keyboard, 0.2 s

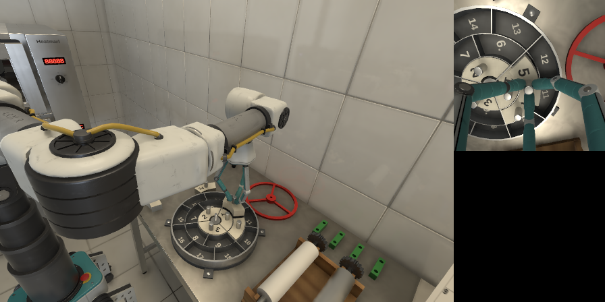R 56 460 493, 1 100 0, 100 -1 -5, 9, tips 0 -12 199, 9 5 199, -9 5 199. Base. Camera 543, 4 51 86, 100 -7 0

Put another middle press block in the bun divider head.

> d1 f2 w1 i1 x9
